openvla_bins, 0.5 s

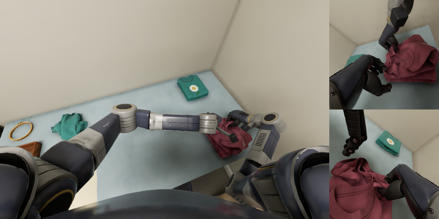R 385 84 732, -9 55 83, -35 -80 49, 1, tips 18 34 125, 21 50 126, 2 50 126, -12 45 121, -28 49 109. L 251 104 645, 8 58 81, -64 66 -41, 40, tips 15 -19 124, 21 -74 126, 4 -74 125, -12 -75 122, -28 -77 109. Base. Head 0 58. Camera 730, 0 -53 -85

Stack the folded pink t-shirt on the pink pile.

127 127 128 123 128 128 118 124 87 137 129 161 134 127 153 131 127 150 129 129 148 127 128 128 128 128 128 128 107 128 128 128 128 128 128 128 128 128 128 128 128 128 128 128 128 128 128 128 128
